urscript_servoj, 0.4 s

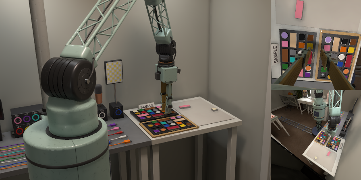R joints -39 54 101 0 27 42, 639 502 62, -2 -1 -100, -5 -100 1, 40. Torso joints 226. Base. Camera -183 -1168 795, 34 88 -32, 93 -37 -4
servoj([-0.6882, 0.9351, 1.7549, 0.0060, 0.4697, 0.7367])
rq_move(197)
set_torso([0.226])
set_base([0.000, 0.000, 0.0000])

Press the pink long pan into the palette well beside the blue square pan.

servoj([-0.6651, 1.0219, 1.4980, -0.0038, 0.6260, 0.7503])
